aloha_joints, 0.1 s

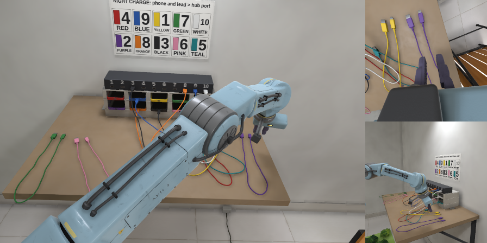R joints 25 66 8 40 -12 66 -53, 783 -260 104, 36 7 -93, 17 -98 0, 19. Torso joints 537. Camera 15 -242 609, 78 27 -56, 36 -93 5
[0.436, 1.145, 0.132, 0.697, -0.215, 1.157, -0.933, 0.26, 0.537]

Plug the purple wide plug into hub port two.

[0.446, 1.097, 0.165, 0.824, -0.157, 1.001, -0.883, 0.36, 0.537]
